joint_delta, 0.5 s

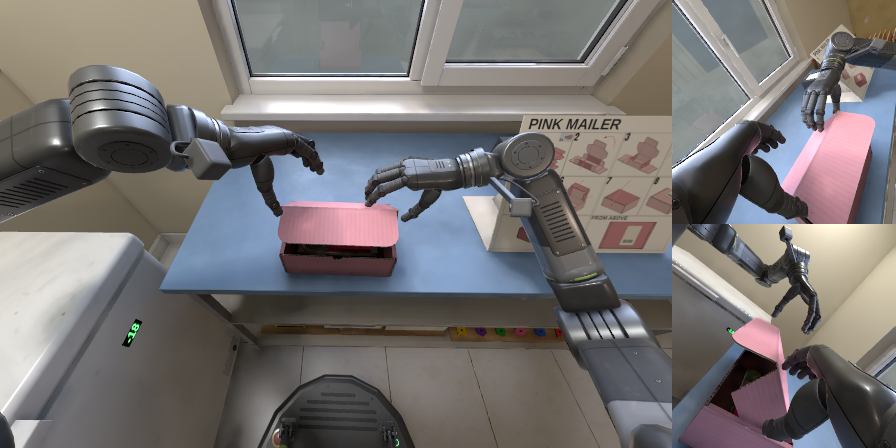R joints 51 35 -24 102 104 -78 -43, 468 -93 146, 2 50 -87, 4 87 50, 75, tips 15 2 124, 21 92 126, 4 92 125, -13 92 122, -27 94 108. L joints 100 55 -71 128 78 -58 42, 441 77 224, 10 -28 -95, -76 60 -26, 86, tips 15 4 125, 21 -97 125, 4 -97 125, -12 -98 122, -28 -98 106. Torso joints 194. Base. Head 2 43. Camera 148 3 492, 63 2 -78, 3 -100 0

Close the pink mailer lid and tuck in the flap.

R498500500501499500499498t500500500i500496500m500500500r500500500l500499500 L656210397334569151887499t500500500i500500500m500500500r500500500l500501500 B500500500
